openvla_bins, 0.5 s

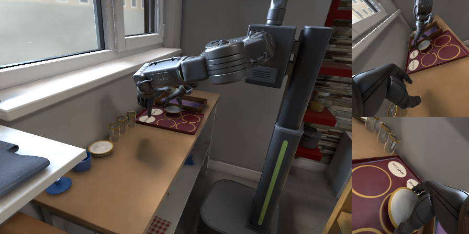R -14 -45 1193, -5 90 43, -98 -12 14, 81, tips 12 -10 103, 17 92 103, 3 91 104, -11 87 103, -24 85 87. L -110 -20 877, -5 90 43, 18 43 -88, 21, tips 13 -16 105, 13 -63 106, 5 -37 63, -8 -34 55, -18 -33 50. Base. Camera 514, 5 -90 -43

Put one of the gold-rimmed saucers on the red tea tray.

128 135 131 122 125 130 236 128 128 128 128 128 128 128 128 128 128 128 128 128 128 128 128 128 128 128 128 128 67 128 128 128 128 128 128 128 128 128 128 128 128 128 128 128 128 128 128
